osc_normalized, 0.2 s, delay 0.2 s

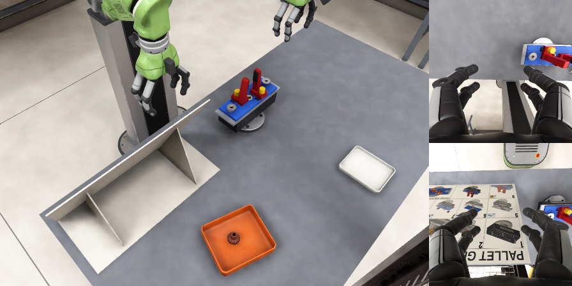R 451 -274 251, 0 0 -100, -2 100 0, 79, tips 19 -48 146, 18 47 146, -18 48 147, -18 -48 147. L 493 187 248, -1 -1 -100, 1 -100 1, 79, tips 18 48 146, 18 -47 147, -18 -48 147, -18 48 146. Base. Camera 949 -594 828, -43 43 -80, 70 71 1

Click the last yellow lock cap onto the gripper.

[0.000, 0.000, 0.000, 0.000, 0.000, 0.000, -0.25, 0.000, 0.000, 0.000, 0.000, 0.000, 0.000, 0.000, 0.000, 0.000, 0.000, 0.000, 0.000, -0.066, 0.148, 0.005, 0.000, -0.005, -0.001, -0.25, 0.000, 0.000, 0.000, 0.000, 0.000, 0.000, 0.000, 0.000, 0.000, 0.000, 0.000, 0.000, 0.000, 0.000, 0.000]
